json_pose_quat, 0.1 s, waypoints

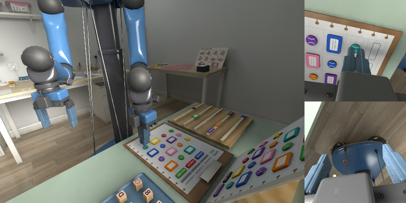R 500 -27 116, 0 0 -100, 0 -100 0, 94. L 503 274 39, 0 1 -100, -69 -72 -1, 5. Base. Camera 936 339 362, -93 -6 -37, -5 100 -5
{"right": {"position": [0.500, -0.027, 0.116], "rotation": [0.000, 1.000, 0.000, 0.000], "gripper": 0.094}, "left": {"position": [0.503, 0.274, 0.039], "rotation": [0.003, -0.929, 0.371, 0.000], "gripper": 0.005}, "base": [0.000, 0.000, 0.000]}

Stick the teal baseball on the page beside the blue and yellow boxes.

{"right": {"position": [0.500, -0.027, 0.117]}, "left": {"position": [0.500, 0.280, 0.054], "rotation": [0.002, -0.929, 0.371, 0.001], "gripper": 0.024}}
